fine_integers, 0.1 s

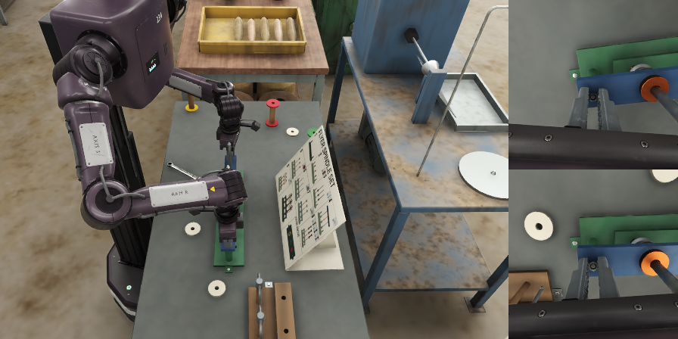R 398 -233 108, -1 0 -100, -34 94 0, 11. L 297 113 109, 0 0 -100, 8 -100 0, 11. Base. Camera 643 -887 1124, -18 68 -72, 96 27 2
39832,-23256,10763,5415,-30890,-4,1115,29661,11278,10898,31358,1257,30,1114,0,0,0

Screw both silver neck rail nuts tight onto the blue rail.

40033,-23292,10685,-2089,-31393,47,14,29334,11183,10860,30794,-6240,-186,14,-10,8,5
